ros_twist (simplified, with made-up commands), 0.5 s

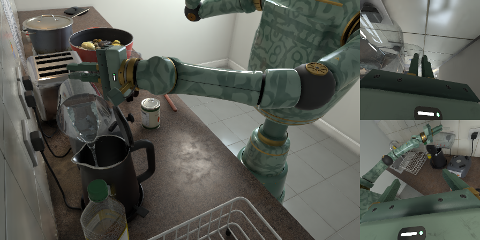R 345 -186 1442, 47 77 -43, 75 -61 -27, 110. L 756 78 1308, 84 -54 -11, 1 -18 98, 10. Camera 741 645 1588, -32 -72 -61, -93 36 6

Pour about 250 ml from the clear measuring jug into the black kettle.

right_twist: {linear: {x: 0.000, y: 0.001, z: 0.000}, angular: {x: 0.00, y: 0.00, z: 0.00}}
right_gripper: {position: 0.110}
left_twist: {linear: {x: 0.004, y: -0.049, z: -0.033}, angular: {x: 0.36, y: 0.02, z: 0.00}}
left_gripper: {position: 0.000}
